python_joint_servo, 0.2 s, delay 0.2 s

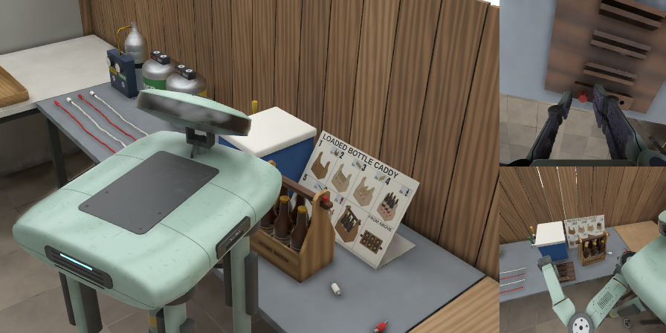R joints -105 93 88 109 86 91 4, 531 360 61, 0 0 -100, -15 -99 0, 36. Torso joints 619. Base. Camera -787 -701 1261, 73 44 -53, 52 -85 0
arm.servo_j([-1.825, 1.627, 1.535, 1.909, 1.502, 1.589, 0.062])
arm.gripper.move(0.036)
torso.move(0.619)
base.move(0.000, 0.000, 0.000)

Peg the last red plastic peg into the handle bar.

arm.servo_j([-1.826, 1.629, 1.536, 1.916, 1.510, 1.586, 0.057])
arm.gripper.move(0.000)
